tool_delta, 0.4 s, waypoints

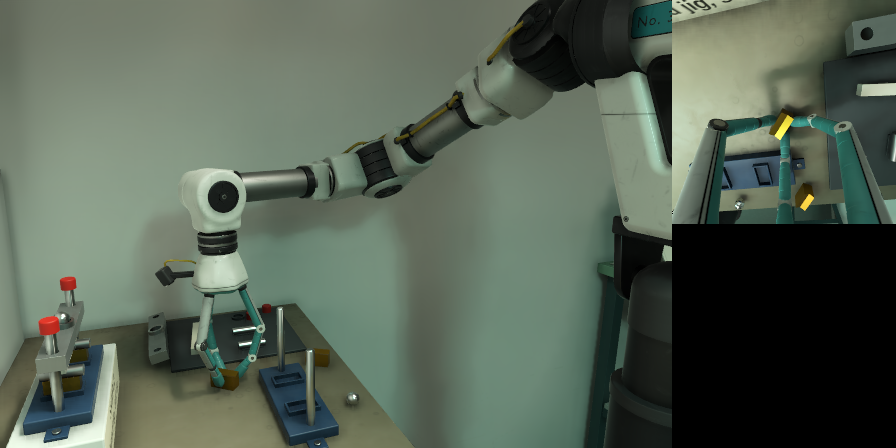R -175 403 732, 3 100 -3, 32 2 95, 21, tips 0 -19 199, 12 9 198, -12 9 198. Base. Camera 416, 0 21 98, 100 0 0

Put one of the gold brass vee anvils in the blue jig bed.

R499499481500500500485t500508498i494495498m506495498 B500500500
